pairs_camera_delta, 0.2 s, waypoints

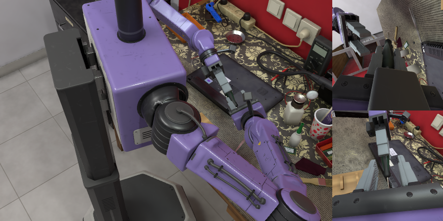R 230 -38 1187, -17 -52 84, 89 -45 -10, 42. L 211 -70 1261, 41 87 -28, 23 20 95, 23. Base. Camera 1096, -1 -63 -78

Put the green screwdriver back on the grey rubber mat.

R: position x=+0 y=-1 z=+14 rotation rx=+0.2 ry=-0.1 rz=+0.0 | L: position x=+1 y=+0 z=+1 rotation rx=-0.3 ry=-0.4 rz=+0.2 grip=-23 | base forward=+0 left=+0 turn_left=+0.0
